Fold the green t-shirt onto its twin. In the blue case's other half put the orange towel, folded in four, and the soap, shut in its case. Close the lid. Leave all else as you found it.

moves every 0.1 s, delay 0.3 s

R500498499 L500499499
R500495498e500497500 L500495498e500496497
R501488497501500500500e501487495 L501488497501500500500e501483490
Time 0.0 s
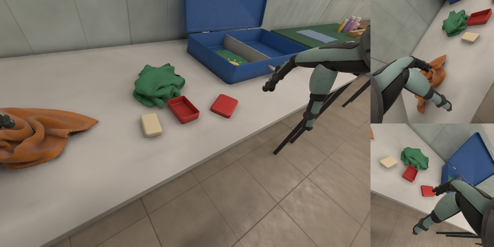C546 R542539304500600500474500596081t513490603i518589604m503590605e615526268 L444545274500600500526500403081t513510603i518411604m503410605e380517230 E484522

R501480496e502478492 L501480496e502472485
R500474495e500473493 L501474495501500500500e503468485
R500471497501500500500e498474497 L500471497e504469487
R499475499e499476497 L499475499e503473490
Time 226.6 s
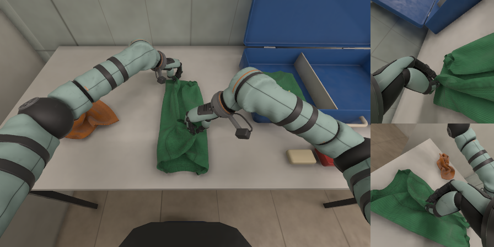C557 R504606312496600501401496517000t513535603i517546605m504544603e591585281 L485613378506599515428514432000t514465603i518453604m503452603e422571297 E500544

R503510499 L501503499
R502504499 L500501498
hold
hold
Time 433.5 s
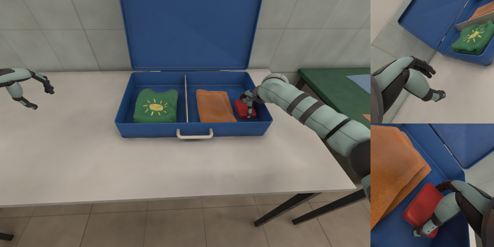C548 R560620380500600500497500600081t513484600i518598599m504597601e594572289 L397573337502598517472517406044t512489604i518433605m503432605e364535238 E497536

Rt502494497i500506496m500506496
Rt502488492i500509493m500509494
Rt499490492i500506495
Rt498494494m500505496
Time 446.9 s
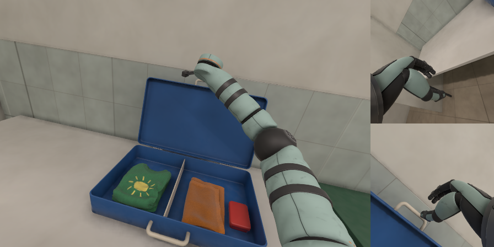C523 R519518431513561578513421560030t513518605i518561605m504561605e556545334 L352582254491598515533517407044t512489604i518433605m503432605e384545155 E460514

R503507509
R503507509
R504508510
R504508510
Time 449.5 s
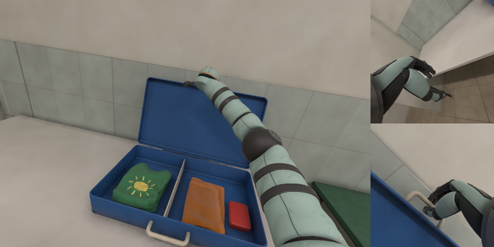C523 R523528444513561578513421560023t513521604i518557605m504556605e549547335 L352582254491598515533517407044t512489604i518433605m503432605e384545155 E460514

Rt503526490i499484494m500492497
Rt502519493i499488496
Rt501514494i500494498
Rt500506499i500500501m500501501
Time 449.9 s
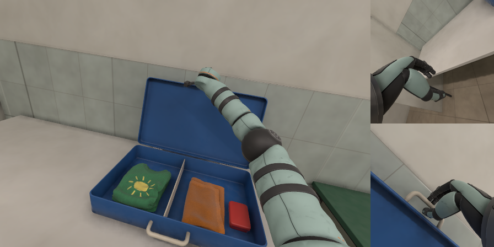C523 R523529444513561578513421560008t513531603i518550604m504553605e549547335 L352583254491598515533517407044t512489604i518433605m503432605e384545155 E460514

Rt500501500i501504502m500504502
Rt500503499i500502501m500503502
Rt501512495i500496498m500499500
Rt502517492i500492496m500496498
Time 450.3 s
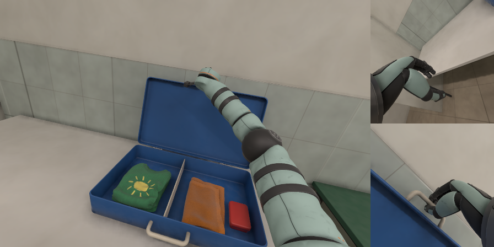C523 R523529444513561578513421560003t513532603i517547603m504549603e549547335 L353582254491598515533517407044t512489604i518433605m503432605e385545155 E460514

Rt501515494i500494498m500497499
Rt503523489i499489496m500494498
Rt503523488i499488495
Rt503524488m500495498
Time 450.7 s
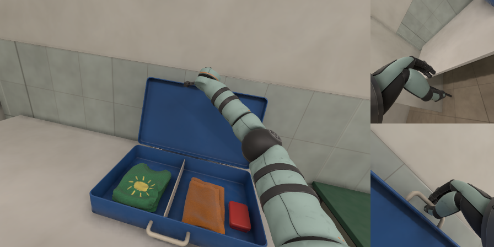C523 R523529444513561578513421560001t513533602i518546603m504548603e549547335 L352582254491598515533517407044t512489604i518433605m503432605e384545155 E460514

Rt503524488i500488495
hold
Rt503524488
hold
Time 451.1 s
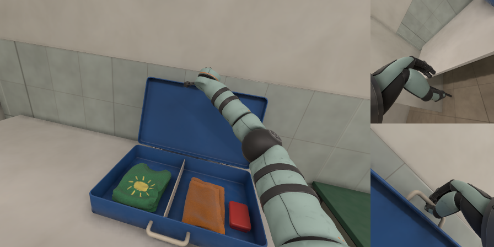C523 R523529444514561578513421560000t513534602i517544603m503546602e549547335 L353582254491598515533517407044t512489604i518433605m503432605e385545154 E460514

hold
R500496494i496489494
R499496491m500497499
R499495489i497488494
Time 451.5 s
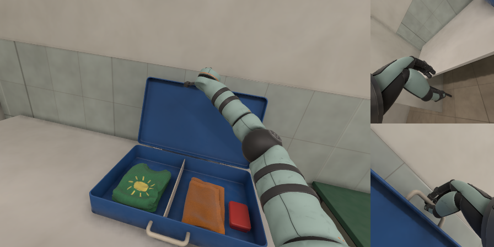C523 R523529444514561578513421560000t514534603i520544603m503545602e549547335 L353582254491598515533517407044t512489604i518433605m503432605e384545154 E460514

R499494486t503523488i501486493m501495498
R499493483
R499493481
R498491478
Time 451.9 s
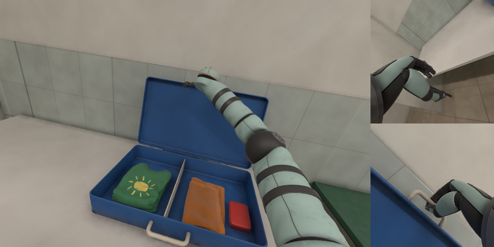C523 R522529441513561578513421560000t513536602i514544603m503545602e553548335 L353582254491598515533517407044t512489604i518433605m503432605e385545154 E460514

R497492476
R497493475e510499498
R497493473e511500497
R497494473e510500497
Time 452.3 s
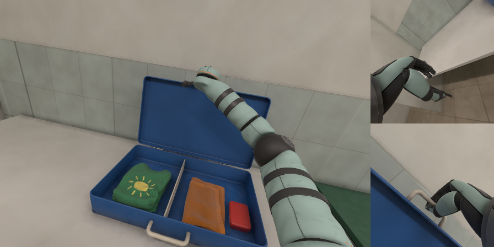C523 R520527432513561578513421560000t513537602i514544603m504544602e559549334 L353582254491598515533517407044t512489604i518433605m503432605e385545154 E460514

R497495473
R497496473
R497496473
R497497475
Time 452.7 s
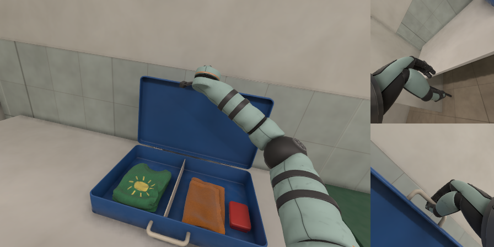C523 R518526422513561578513421560000t513537602i514544603m504544602e565549332 L353583254491598515533517407044t512489604i518433605m503432605e385545155 E460514

R497498476t502521489i502486493
R498498478499501500500
R498498481
R499498488499501500500i499486493
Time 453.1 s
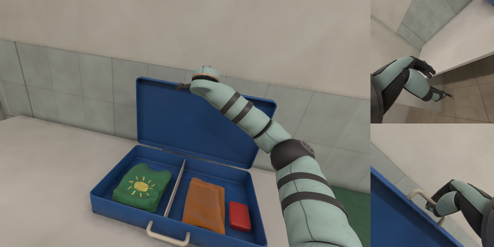C523 R516526411514561578513421560000t513538602i516544603m504544602e568550331 L352583254491598515533517407044t512489604i518433605m503432605e385545155 E460514

R500497494i498487494
hold
hold
hold
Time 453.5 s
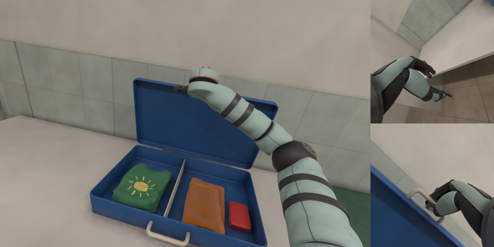C523 R515527407515562577513422561000t514538602i519543603m504543602e568550331 L352583254491598515533517407044t512489604i518433605m503432605e384545155 E460514

hold
R499496496
hold
hold
hold
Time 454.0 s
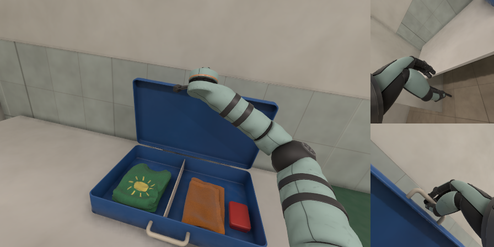C523 R515527407515562577514422561000t514538602i522542603m504543602e568550331 L352583254491598515533517407044t512489604i518433605m503432605e384545155 E460514

R499495497e496506502
Rt503521489m499497499e490517505
Re483528507
Re477533507
Rt503522488i495487493m500497499e473534506
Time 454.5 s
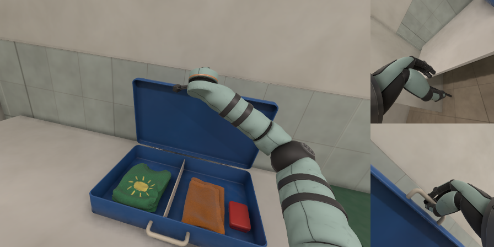C523 R515526407514562577514422561000t514538602i522542603m504543602e566553332 L352582254491598515533517407044t512489604i518433605m503432605e384545155 E460514

Re469532504
Ri495486492e467530502
Ri499485492e465526500
Rt505521489e453532498
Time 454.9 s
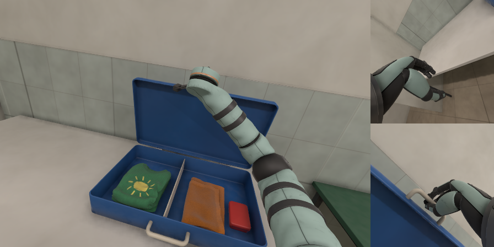C524 R515527407514562577513422561000t513538602i519543603m503542602e555567334 L352582254491598515533517407044t512489604i518433605m503432605e384545154 E460514

R501496496500500500500t505522489e457523496
R500496493e468515495
R499497487
R498498482499501499500i499484492
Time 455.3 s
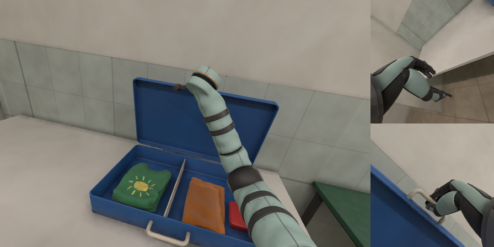C524 R515527407514563577513422561000t513538602i517543603m503542602e540578333 L353582254491598515533517407044t512489604i518433605m503432605e385545154 E460514

R497499479
R496501475499501500500t505522488m501496498
R496502472499501500500t505523488
R495504470498501499500
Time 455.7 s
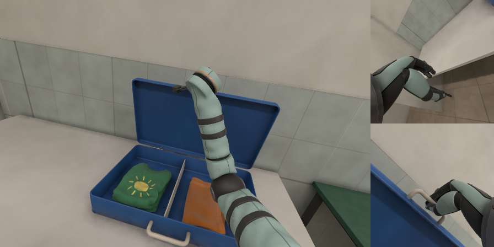C523 R514527402515563576513422562000t513538603i517543603m503542602e534582332 L353582254491598515533517407044t512489604i518433605m503432605e385545154 E460514

R495506469498501499500
R495507469498502499500
R495508469i499483491
R495509469498501500500
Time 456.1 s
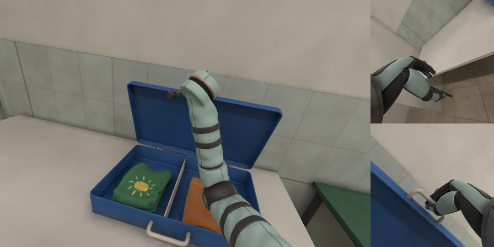C523 R512531389516564575513423563000t513538603i517543604m504542602e528588329 L353583254491598515533517407044t512489604i518433605m503432605e385545155 E460514

R496511470497501500500
R496512470498502499500e489514489
R496513471498502499500t504524486e491514488
R496514472i499484491e489515486
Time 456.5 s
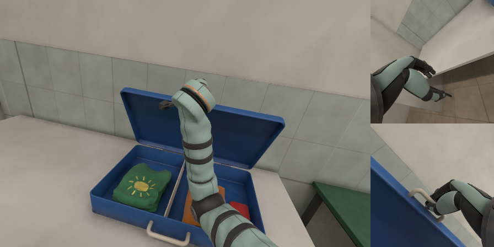C523 R509536377518566573514425564000t513538603i517543604m504542602e521594324 L353583254491598515533517407044t512489604i518433605m503432605e385545155 E460514

R496515473498501500500e489516485
R497517473497501499500e491516485
R497517474497501499500
R497518475498502499500
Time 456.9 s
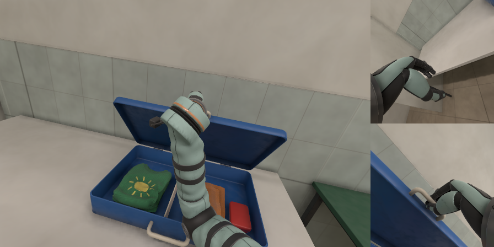C523 R507544365520567572514426566000t512539603i517543604m504542602e517601318 L353583254491598515533517407044t512489604i518433605m503432605e385545155 E460514

R497519476498502499500
R497521477498501500500
R497522478497501500500
R498522479
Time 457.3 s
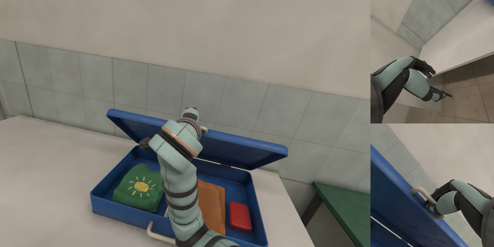C523 R505554353523569569514428568000t512539602i518543604m504542602e515609310 L353583254491598515533517407044t512489604i518433605m503432605e385545155 E460514

R498521481498501499500
R498521483498501499500e508516484
R499521484498501500500e510516484
R499521485498501500500e510515483
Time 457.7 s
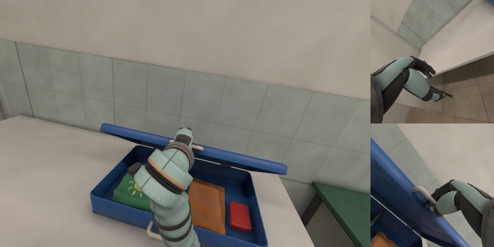C523 R503564346524570567515429569000t512540602i518543604m504542602e517618301 L353583254491598515533517407044t512489604i518433605m503432605e385545155 E460514

R499521486498501499500e510514483
R500519488498501499500
R502497499500500500500
hold
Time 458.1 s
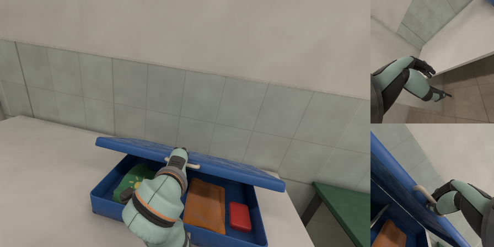C523 R502573340525571565515430570000t512540602i518543604m504542602e521623296 L352583254491598515533517407044t512489604i518433605m503432605e385545155 E460514

hold
hold
hold
R502495500
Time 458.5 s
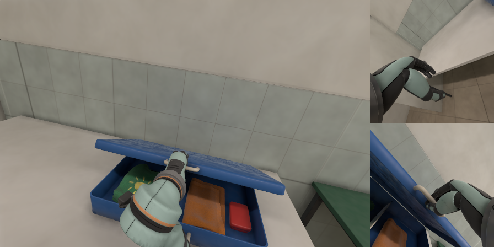C523 R502573340526571565515430570000t512540602i518543604m504542602e521623296 L353583255491598515533517407044t512489604i518433605m503432605e385545156 E460514

R502492499
R502489499t504522487i499485492
R501489498t504521487m499497499
Ri500486492
Rt504520486
